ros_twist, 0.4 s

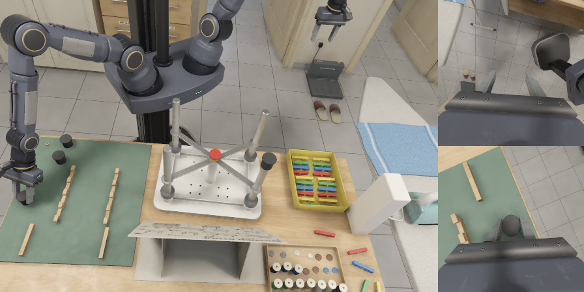R 260 -693 41, 28 -37 -88, -80 -60 0, 37. L 365 505 383, 0 0 -100, -46 -89 0, 65. Base. Camera 981 -544 1061, -44 43 -79, 57 81 13

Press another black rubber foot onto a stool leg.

right_twist: {linear: {x: 0.005, y: 0.006, z: 0.072}, angular: {x: 0.00, y: 0.01, z: 0.02}}
right_gripper: {position: 0.033}
left_twist: {linear: {x: 0.001, y: -0.001, z: 0.000}, angular: {x: 0.00, y: 0.00, z: 0.00}}
left_gripper: {position: 0.065}
cmd_vel: {linear: {x: 0.000, y: 0.000}, angular: {z: 0.000}}
